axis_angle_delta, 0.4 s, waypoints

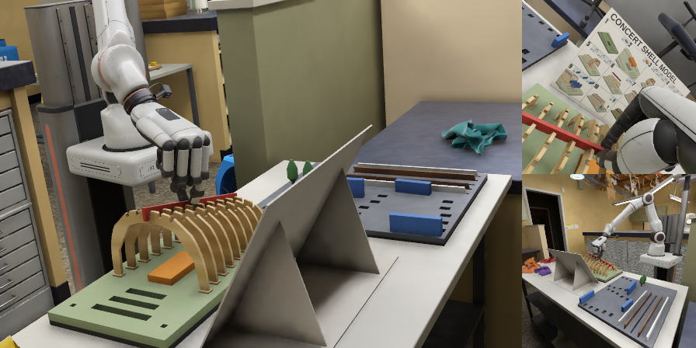R 574 -279 151, 7 -12 -99, 99 10 6, 0, tips 21 55 177, 23 79 179, 9 64 89, -14 61 79, -31 60 72. Base. Camera 1502 -1082 575, -64 70 -31, 76 65 -10

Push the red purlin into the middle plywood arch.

position: 0.0 0.0 -0.1; rotation: -0.09 0.87 0.49 0.1; thumb: 0.0 -0.3 0.0; index: -0.1 0.3 0.0; middle: 0.0 0.0 0.0; ring: 0.0 0.0 0.0; little: 0.1 0.0 0.0
base: 0.0 0.0 0.0
